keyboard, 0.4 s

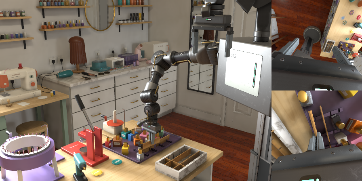R 90 797 1607, 0 100 0, -67 0 74, 3. L 252 157 989, 0 100 0, -74 0 68, 110. Base. Camera 881, 0 28 96, 100 1 0

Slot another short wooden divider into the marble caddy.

R> d71 r44 s21 e27 x3
